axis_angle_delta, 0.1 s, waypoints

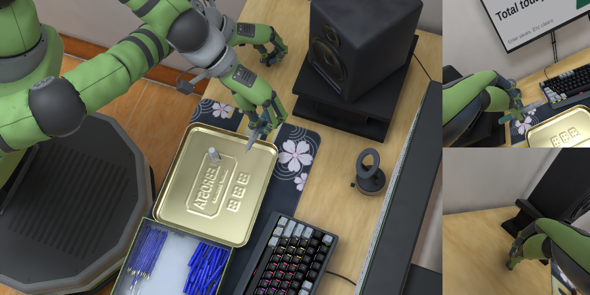R 616 388 33, 23 8 -97, 92 30 24, 7, tips 15 30 147, 23 52 144, 6 52 144. L 695 145 201, 14 -14 -98, -99 -2 -14, 9, tips 15 -29 146, 23 -53 142, 6 -54 143. Camera 939 -325 1309, -24 33 -91, 92 38 -11

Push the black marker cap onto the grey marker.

right position: 0.0 0.0 -0.1; rotation: 0.85 0.44 0.29 0.4; gripper: 0.0; thumb: 0.1 1.0 -0.1; index: -0.1 -0.7 -0.3; middle: 0.0 -0.3 -0.1
left position: 0.1 0.0 -0.1; gripper: 0.0; thumb: 0.2 -1.3 -0.1; index: -0.1 0.7 -0.2; middle: 0.0 0.5 -0.2
